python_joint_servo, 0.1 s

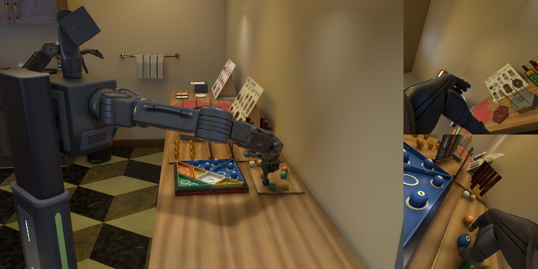R joints 85 74 -110 77 125 -32 -47, 535 -455 34, 5 2 -100, 88 47 5, 23, tips 13 15 104, 13 64 105, 5 37 62, -8 34 55, -18 33 50. L joints 141 114 -98 119 107 -58 -11, 397 430 397, 61 -22 -76, -72 26 -64, 81, tips 13 10 103, 18 -89 104, 3 -90 105, -11 -90 102, -24 -88 86. Torso joints 686. Base. Camera -541 -1108 606, 70 64 -31, 67 -74 0
right.servo_j([1.476, 1.293, -1.914, 1.348, 2.189, -0.559, -0.820])
right.gripper.move(0.023)
right.move_thumb(0.013, 0.015, 0.104)
right.move_index(0.013, 0.064, 0.105)
right.move_middle(0.005, 0.037, 0.062)
right.move_ring(-0.008, 0.034, 0.055)
right.move_little(-0.018, 0.033, 0.050)
left.servo_j([2.455, 1.984, -1.703, 2.072, 1.860, -1.007, -0.187])
left.gripper.move(0.081)
left.move_thumb(0.013, 0.010, 0.103)
left.move_index(0.018, -0.089, 0.104)
left.move_middle(0.003, -0.090, 0.105)
left.move_ring(-0.011, -0.090, 0.102)
left.move_little(-0.024, -0.088, 0.086)
torso.move(0.686)
base.move(0.000, 0.000, 0.000)

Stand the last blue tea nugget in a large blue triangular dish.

right.servo_j([1.447, 1.284, -1.907, 1.336, 2.210, -0.543, -0.846])
right.gripper.move(0.020)
right.move_thumb(0.013, 0.018, 0.104)
right.move_index(0.013, 0.061, 0.105)
right.move_little(-0.018, 0.033, 0.049)
